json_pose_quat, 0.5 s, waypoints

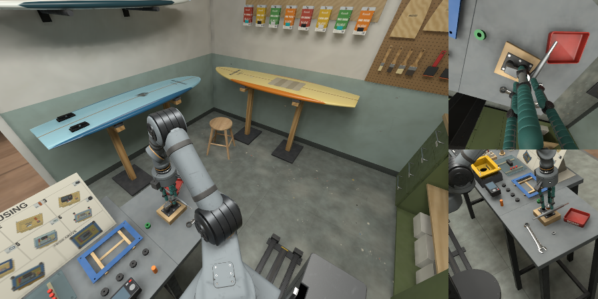R 527 -201 96, 0 0 -100, 94 -34 0, 36. Base. Camera -9 100 853, 46 -63 -63, -81 -59 0
{"arm": {"position": [0.527, -0.201, 0.096], "rotation": [0.000, 0.819, 0.574, 0.001], "gripper": 0.036}, "base": [0.000, 0.000, 0.000]}

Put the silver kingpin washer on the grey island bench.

{"arm": {"gripper": 0.014}}
